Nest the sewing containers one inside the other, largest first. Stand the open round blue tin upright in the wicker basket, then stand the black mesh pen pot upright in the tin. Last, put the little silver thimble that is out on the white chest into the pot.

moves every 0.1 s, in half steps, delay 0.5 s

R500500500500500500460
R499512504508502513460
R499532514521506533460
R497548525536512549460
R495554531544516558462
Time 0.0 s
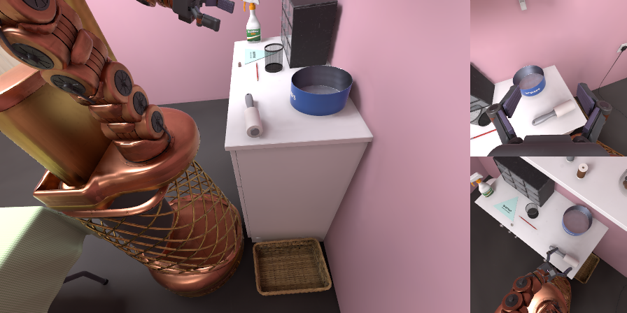C547 R489538406588538473467508406096e416477381

R494554535553520564500e610506442
R492550544560526567500e620524435
R492546548565534567500e616540434
R495536554567544561500e602550439
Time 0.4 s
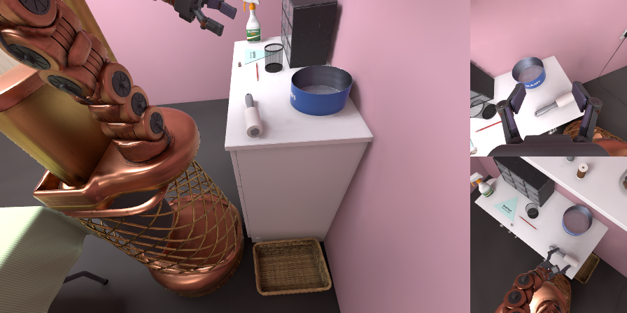C547 R489544409578558475461514409074e424474378

R500530557567554557500
R508522560565562553500
R517514557560568549500
R525508553558572546500
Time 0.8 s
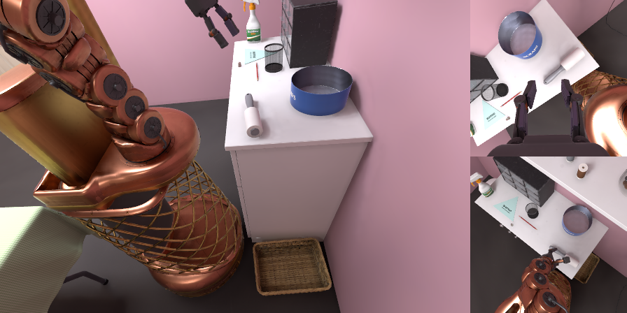C547 R487555418539592496436524427044e447478366

R532504551555574543500
R536502546549574541500e503522475
R540500540544574538500e492500491
R548502533542580538500e488496496
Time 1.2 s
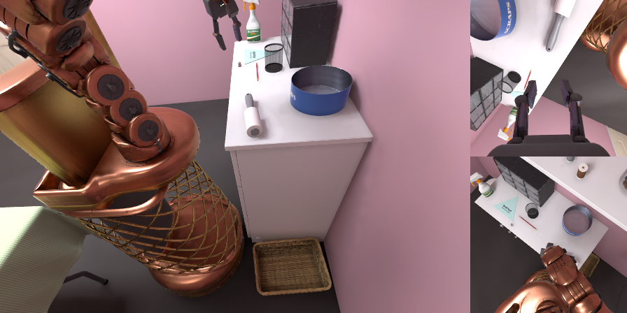C547 R489559430508595530405516472044e462489357

R553506529540584540500e492502501
R558506523539588541500e493500510
R557508520539588541500
R559510514536588542500
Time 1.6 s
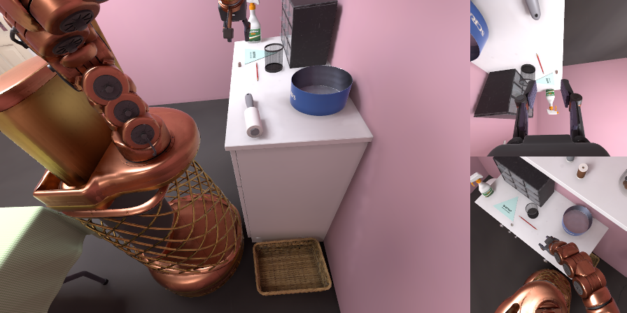C547 R496560440506581558404488526044e464494352

R560516509535588543500
R558518506535588543500
R559520501535588543500
R555520496538588543500
